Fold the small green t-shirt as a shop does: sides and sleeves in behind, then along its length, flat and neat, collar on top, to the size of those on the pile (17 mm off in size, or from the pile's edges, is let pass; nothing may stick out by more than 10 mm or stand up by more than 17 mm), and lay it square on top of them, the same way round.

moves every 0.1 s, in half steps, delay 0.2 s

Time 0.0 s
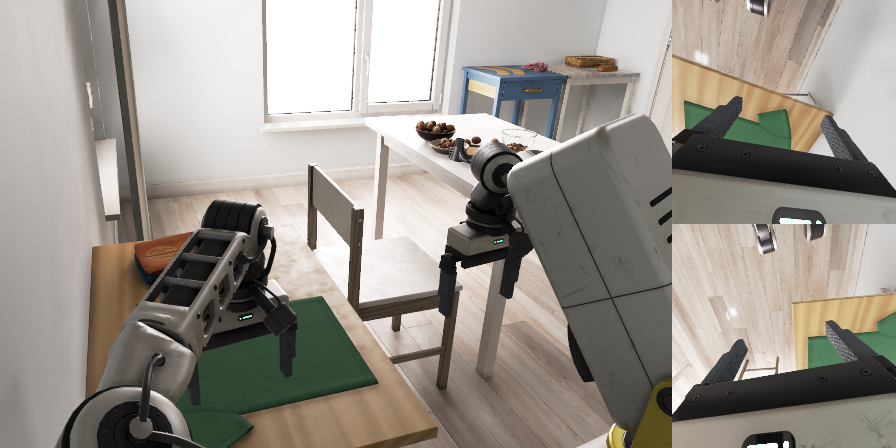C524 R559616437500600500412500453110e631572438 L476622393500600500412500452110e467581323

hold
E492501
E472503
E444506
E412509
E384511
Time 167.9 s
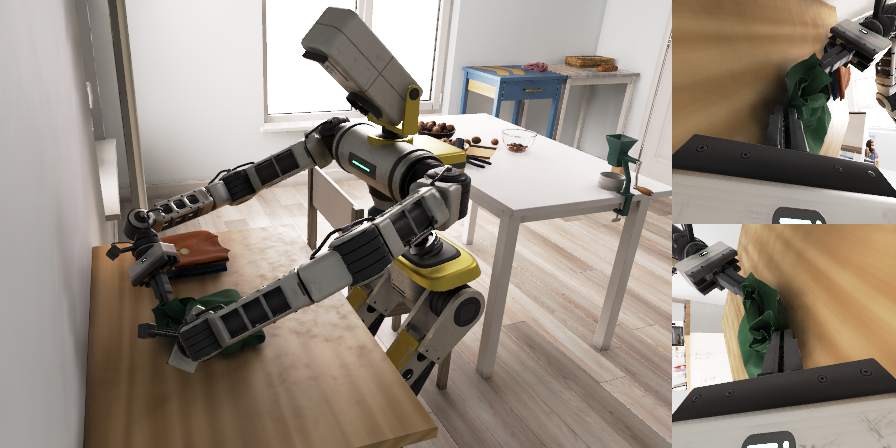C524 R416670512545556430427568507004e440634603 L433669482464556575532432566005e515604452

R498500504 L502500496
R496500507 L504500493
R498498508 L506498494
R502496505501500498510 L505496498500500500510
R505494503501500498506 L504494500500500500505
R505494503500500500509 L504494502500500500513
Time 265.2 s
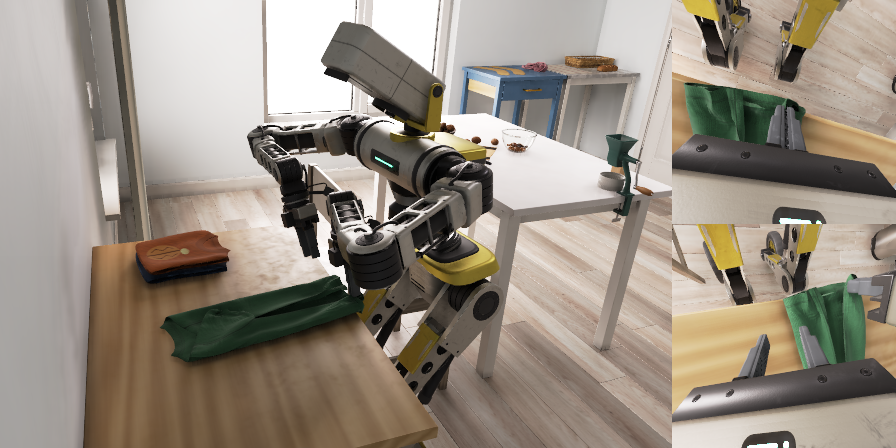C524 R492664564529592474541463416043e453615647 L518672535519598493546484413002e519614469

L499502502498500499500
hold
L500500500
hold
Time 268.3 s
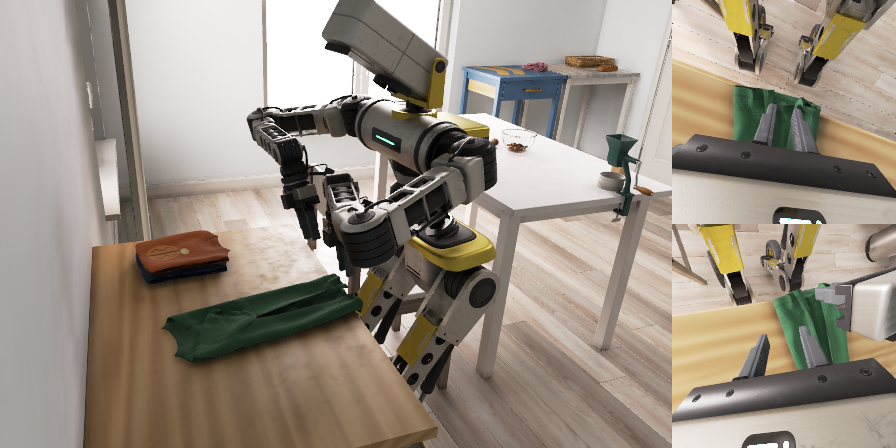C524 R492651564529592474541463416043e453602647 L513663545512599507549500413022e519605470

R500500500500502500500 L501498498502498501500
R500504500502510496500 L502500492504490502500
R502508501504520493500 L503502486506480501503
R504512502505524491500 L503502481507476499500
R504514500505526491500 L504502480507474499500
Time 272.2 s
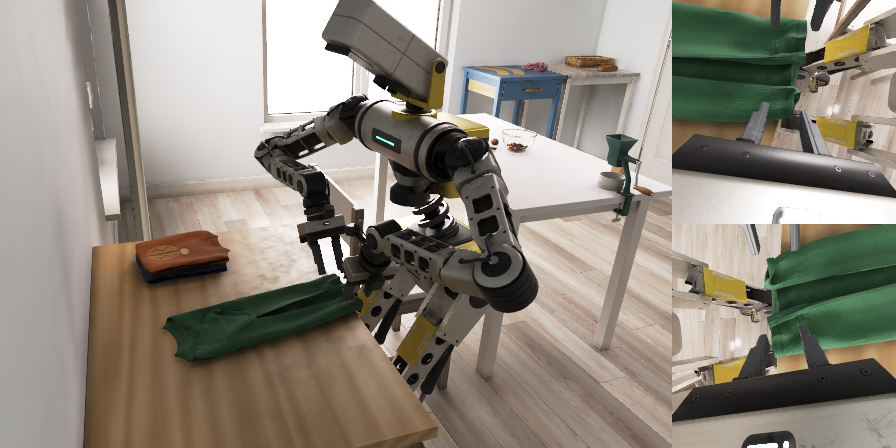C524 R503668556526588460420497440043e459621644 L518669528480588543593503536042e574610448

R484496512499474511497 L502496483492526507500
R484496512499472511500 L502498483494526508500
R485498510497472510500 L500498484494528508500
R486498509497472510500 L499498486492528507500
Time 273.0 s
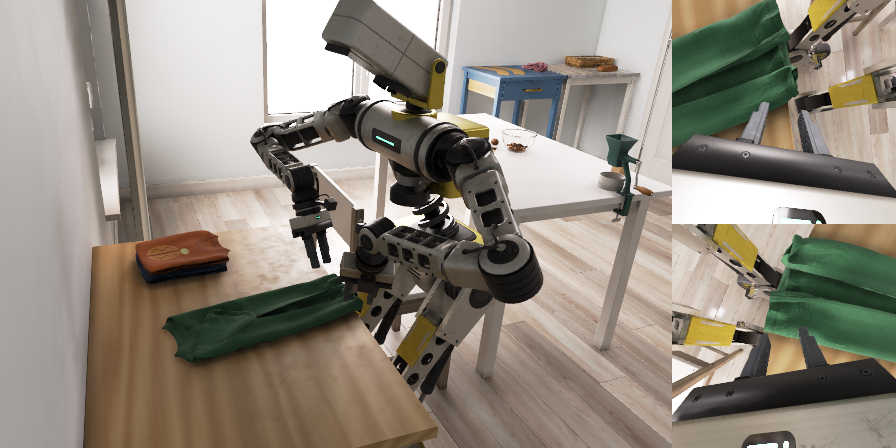C524 R497667561527591469452484414040e455613645 L519667521488591540599516494042e573605447

R494502499498468512500 L496502498492532507500e476494498
R496502498498466512500 L494502499492534507500
R497502496500466513500 L493502501489534508500
R497504496500466513500 L495504502488534509500
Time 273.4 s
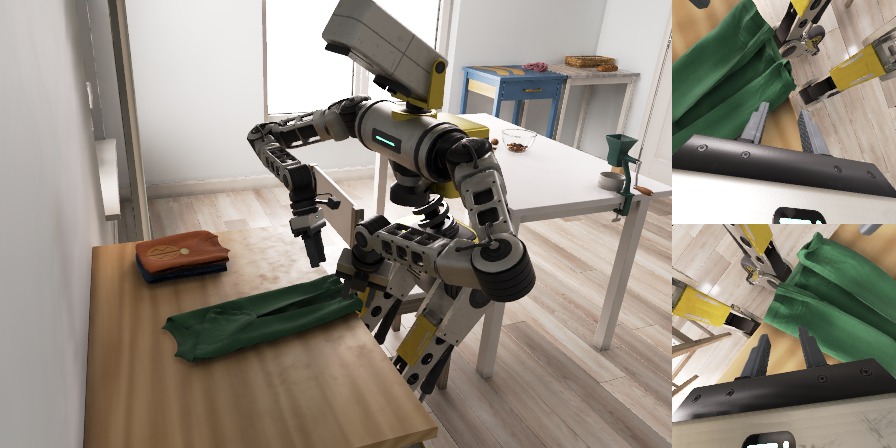C524 R496667561526593473476479405040e454612642 L518667520491593536593520470042e568605447

R497506494500466513500 L493504501488534509500
R497506494500466513500 L492506502489534508500
R498506495500466513500 L492508502489534508500
R498506495498466512500 L494508503489532508500
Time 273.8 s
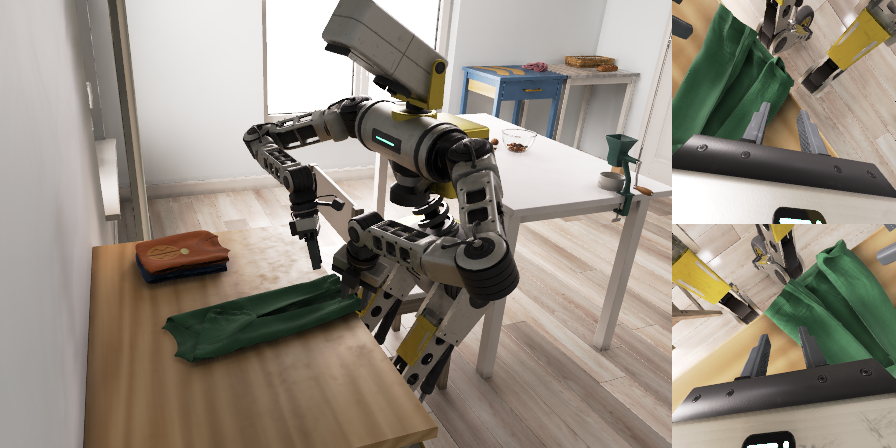C524 R495668560522595479504478403040e451612635 L516668521494595530580522445039e562605447

R499508493498468512500 L495508502489532508500
R500510496500468513500 L494508503489532508500
R500508496500470513500 L495508504490532506500
R500508496499474511500 L498508504493528505500
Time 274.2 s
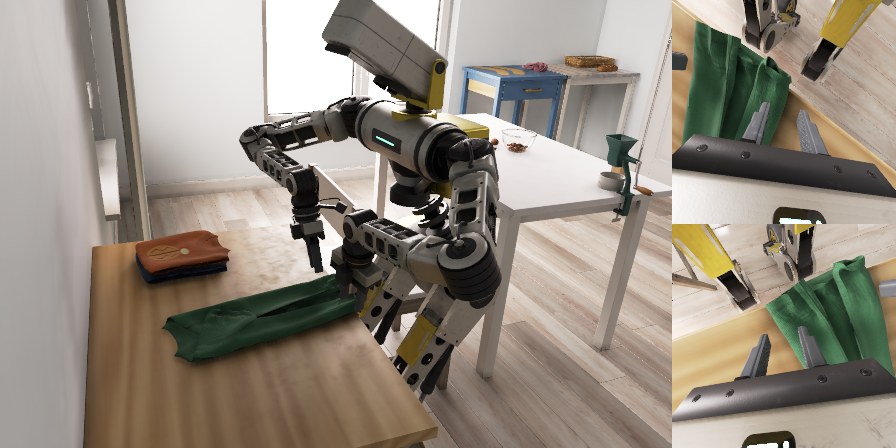C524 R495670559518597484531479407040e450612630 L515670521495597523562521425039e556606449

R502508496501484507500 L498508504494516503500
R503510495 L498510504
R503510495501500503500 L496510503497500501500
R502512496 L498512504
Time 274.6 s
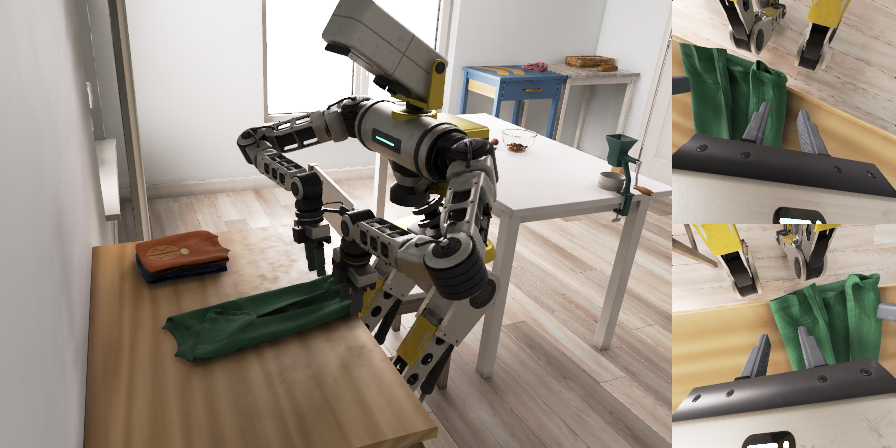C524 R495672558513598486547482414040e450612626 L514672522495598518548518414039e552607450

R501512498504500502500 L498512504496500498500
R502512496 L498512504
R502512496501500503500 L498512504497500501500
R501512498501500503500 L499512502497500501500
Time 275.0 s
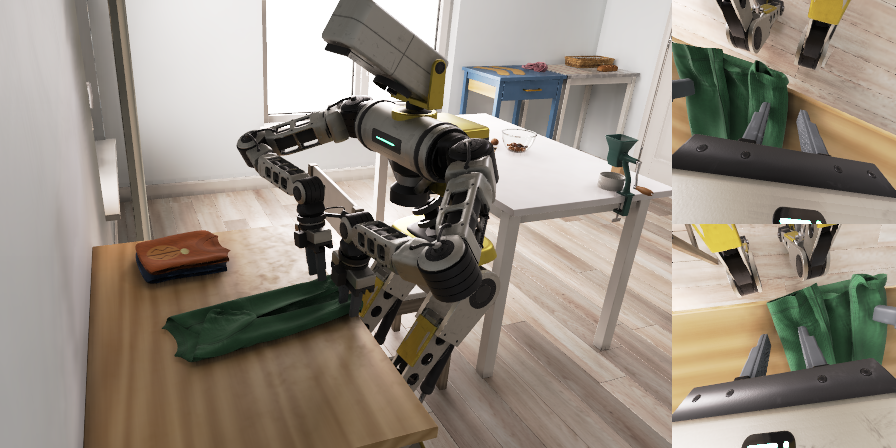C524 R496674557512599488547484413040e450614623 L514674523496599516548516414039e550609451

R501512498 L499512502
R502510496502500501500 L499512502498498499500
R503506499
hold
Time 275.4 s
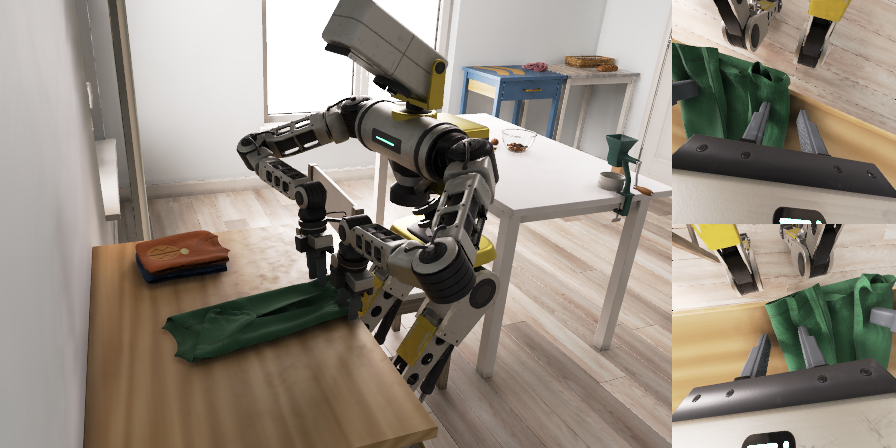C524 R496677556510599488547485413040e450615622 L513677523496599515548515414039e548611452

hold
hold
R502502496496500498492 L497502505504500502493
R504502493493500496486 L495502509509500505487
R505500491491500495500 L495502509509500505500
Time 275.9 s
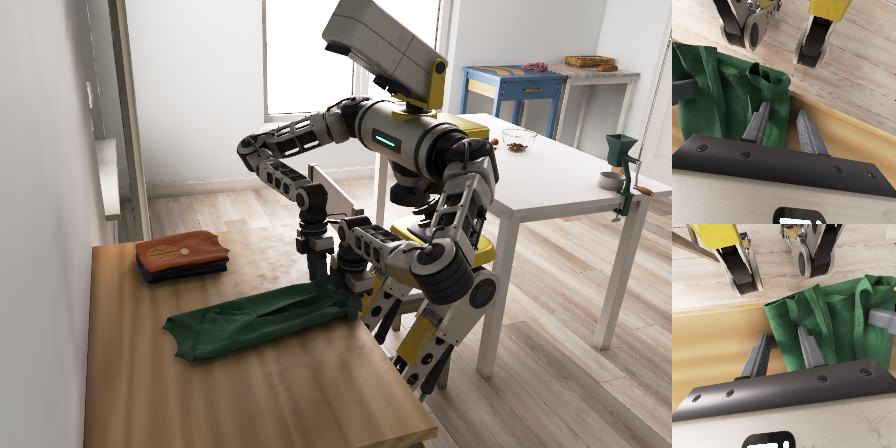C524 R496677556510599489548485413038e450615622 L513677523496599514549514414035e548611452

R505500491491500495491 L495502509509500505490
R504500493493500496500 L494502511509500505490
R504500493493500496495 L496500507507500504495
R504500493493500496500 L496502507507500504500
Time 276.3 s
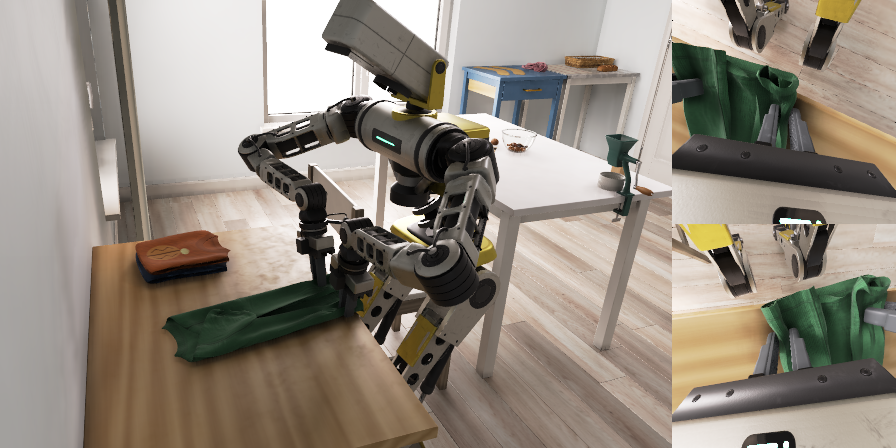C524 R497677554513598483547479414017e451616624 L512677525492598520548521415017e551611452

R503500495494502494495 L496502507507500504496
R503500495494502494500 L496500507507500504500
R503502495495500497500 L497500505507500504500
L498502504
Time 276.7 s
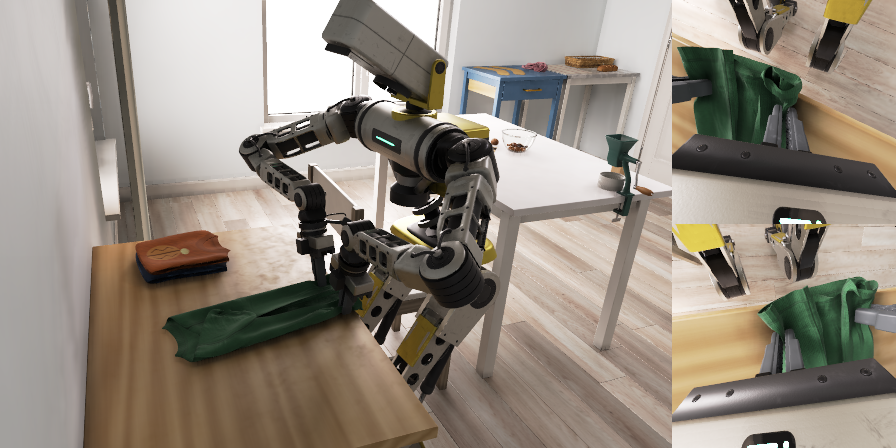C524 R498677553516596478545473415006e451617627 L512677527490596525548527416008e553612451

R501500498498500499500
hold
hold
hold
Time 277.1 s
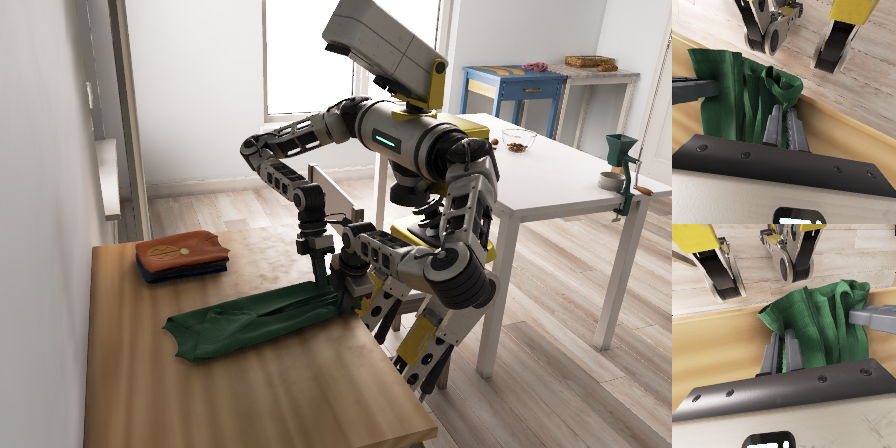C524 R498677553517595476545470416006e452617627 L511677527488595527547530417008e554612451

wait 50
R498498499498502499500 L498498499503498499500
R496492498497504496500 L499492497504496500500
R494484499494506494500 L498482495508494502500
R491474500490508490495 L495474493514490503495
R491468500489512487500 L493470492516488504500e535474485
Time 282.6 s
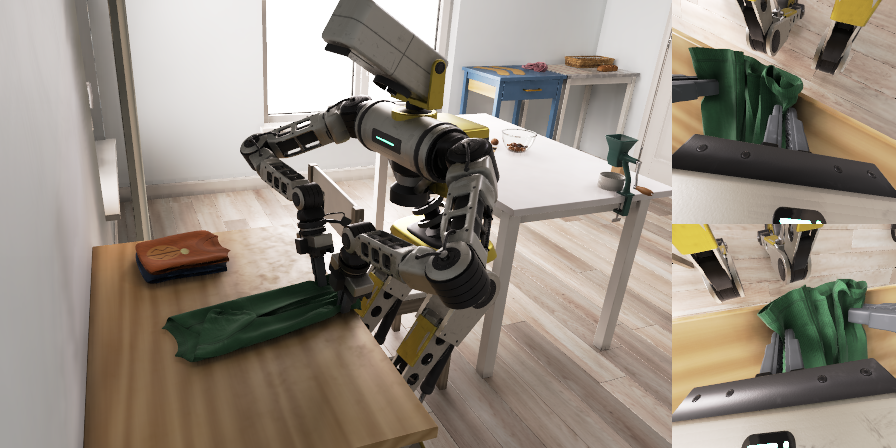C524 R498676552518595474543468415006e452616630 L511676527488595529549532419007e556611450

R489468499486512488500 L494468490518488505500
R491472500488510489500 L496472491516490504500
R496480500493508492500 L497478494511492501500
R496488498496506495500 L497486496506496501500
